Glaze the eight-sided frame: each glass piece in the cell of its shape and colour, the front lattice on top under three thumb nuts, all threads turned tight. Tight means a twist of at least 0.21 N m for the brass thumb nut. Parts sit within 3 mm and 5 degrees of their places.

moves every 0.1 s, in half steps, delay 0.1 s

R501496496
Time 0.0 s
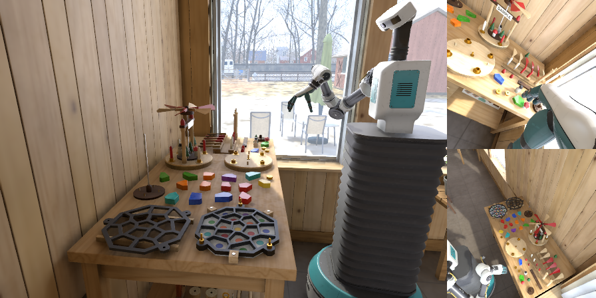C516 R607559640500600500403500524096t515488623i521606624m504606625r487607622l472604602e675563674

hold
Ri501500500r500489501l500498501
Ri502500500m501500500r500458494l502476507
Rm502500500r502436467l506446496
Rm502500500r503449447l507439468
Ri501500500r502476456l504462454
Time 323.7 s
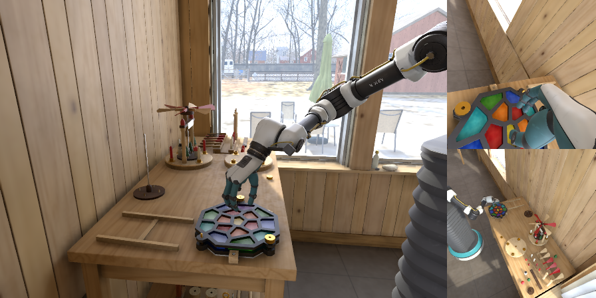C516 R512593433500600500413500451040t515519624i524574625m506575625r490540566l479539560e600529488

B542515427
B544515424
B544515424
B542514428
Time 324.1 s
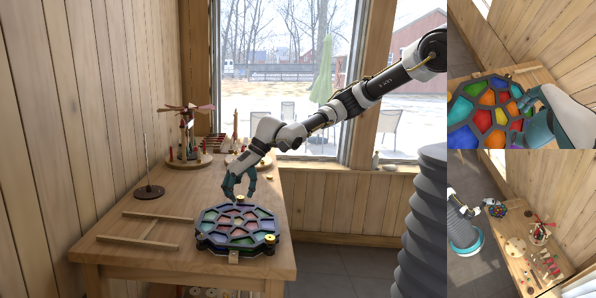C516 R513594447500600500405500470040t515519624i524574625m506575625r490540566l479539560e610528484

B538513434
B531511445
B525510456
B517507471
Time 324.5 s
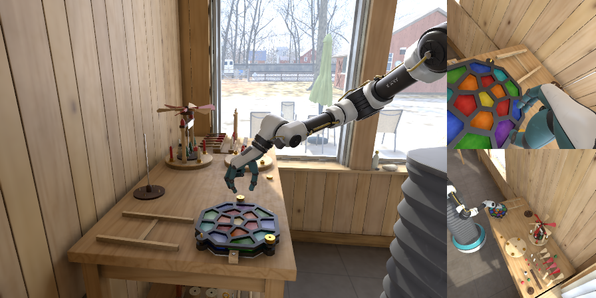C516 R515594459501600500401501486040t515519624i524574625m506575625r490540566l479539560e617528480

B508503485
hold
hold
R504496499
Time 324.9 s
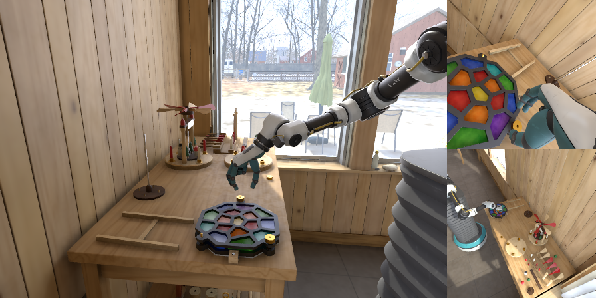C516 R517594463500600500400500492040t515519624i524574625m506575625r490540566l479539560e619528479

hold
hold
hold
hold
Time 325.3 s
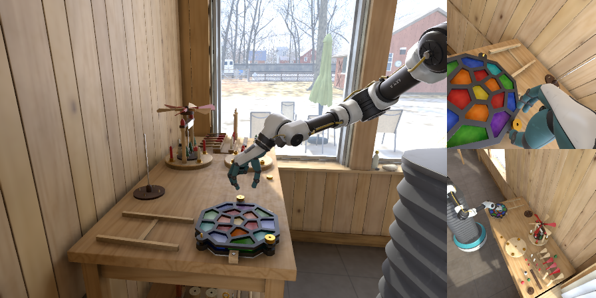C516 R517594463500600500400500492040t515519624i524574625m506575625r490540566l479539560e619528478

hold
hold
R500500502500494500500
R497506503500486500500
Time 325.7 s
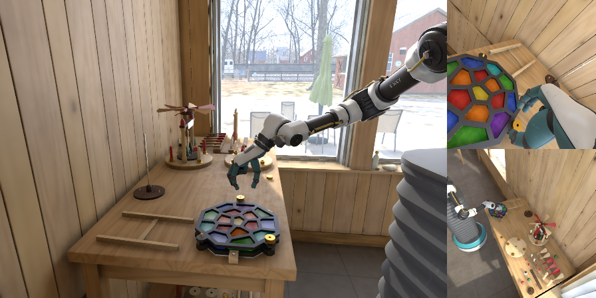C516 R517594463500600500400500491040t515519624i524574625m506575625r490540566l479539560e619528478

R494512509500476500500
R493516511500470500500
R493518515500464500500
R493518515500462500500
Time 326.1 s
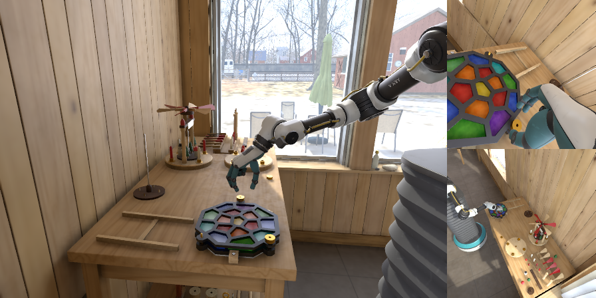C516 R516596465500600500402500479040t515519624i524574625m506575625r490540566l479539560e617529478

R491518514500462500500
R491518512500464500500
R493516511500466500500
R496514509500470500500
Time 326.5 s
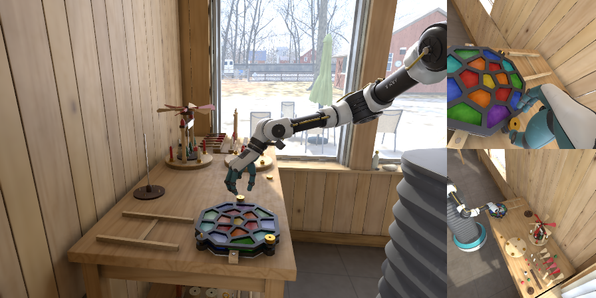C516 R515601468501600500411500453040t515519624i524574625m506575625r490540566l479539560e611532476

R496508507502478502500
R497506503500484502500
hold
hold
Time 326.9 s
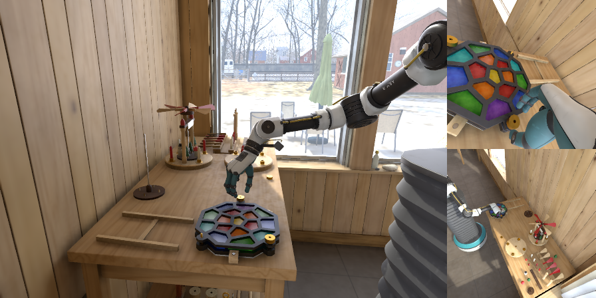C516 R514603470500600500419499441040t515519624i524574625m506575625r490540566l479539560e608534474

hold
R500506498t500505500i500496500m500496500
R500518498
R500524498i500496500m500496500
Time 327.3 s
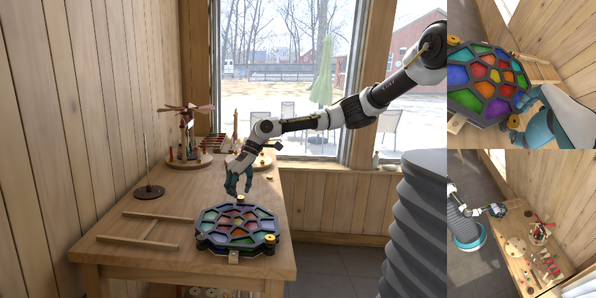C516 R514603470500600499419499441039t515520624i524574625m506574625r490540566l479539560e608534474

R500520498t500504499i500499500l500500499
R501510496t501512497i499495499m500495498r500500498l500500498
Rt500504500i500499500m500498500r500500499l500500499
Rt501510498i499496499m500496499r500500498l500500498
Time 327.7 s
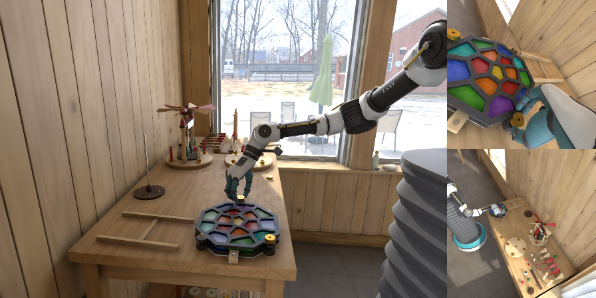C516 R514608470500600499419499441028t515526624i524569625m506569625r490540566l479539559e607538471

Rt501514496i499495499m500495499r500500497l501500497
Rt500496501i500502501m500502501r500500501l500500501
Rt500497501m500502501
R497498497t501513497i500496499m500495499r500500501l500500502
